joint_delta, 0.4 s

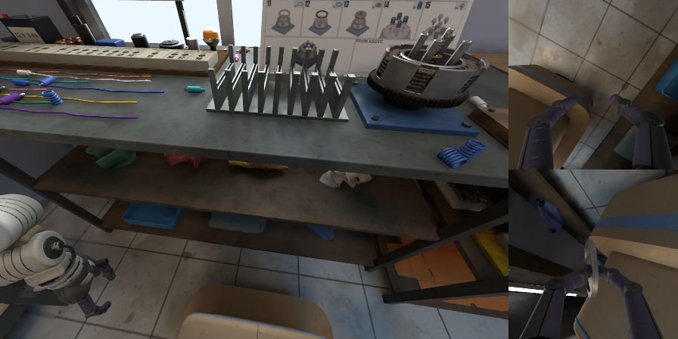R joints -24 37 -66 52 70 50 -67, 67 -311 290, 73 55 -41, -69 58 -44, 0, tips 0 -5 145, 0 9 145. L joints 44 85 -58 144 -78 -23 -5, 177 400 416, -11 0 -99, 86 51 -9, 50, tips 0 34 146, 0 -33 147. Torso joints 105. Base. Head 8 49. Camera 181 11 963, 64 9 -76, 14 -99 0

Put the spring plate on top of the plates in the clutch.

R462536559535481531502500t500523485i500466478 L501501501501499501501501t500500500i500500500
